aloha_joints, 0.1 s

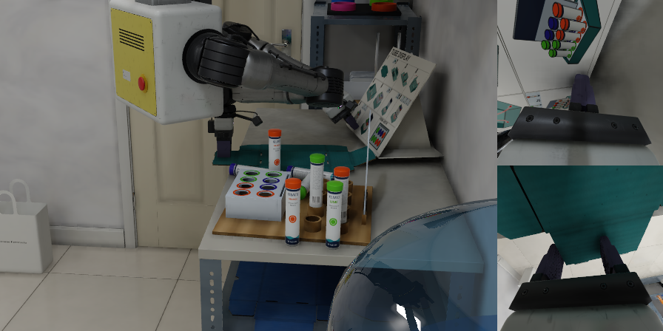R joints 73 -6 -108 113 76 -86 155, 223 100 872, -8 -12 -99, -53 -83 15, 62. L joints 82 20 -107 78 54 -41 -33, 672 43 899, 56 -26 -79, -73 29 -62, 0. Torso joints 358. Base. Camera -741 -1607 1528, 49 80 -34, 85 -52 0
[1.428, 0.346, -1.872, 1.359, 0.941, -0.710, -0.574, 0.00, 1.271, -0.105, -1.885, 1.971, 1.321, -1.501, 2.703, 0.66, 0.358, 0.000, 0.000, 0.000]

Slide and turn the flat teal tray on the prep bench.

[1.424, 0.332, -1.872, 1.336, 0.933, -0.717, -0.564, 0.05, 1.272, -0.099, -1.887, 1.978, 1.320, -1.503, 2.707, 0.64, 0.358, 0.000, 0.000, 0.000]
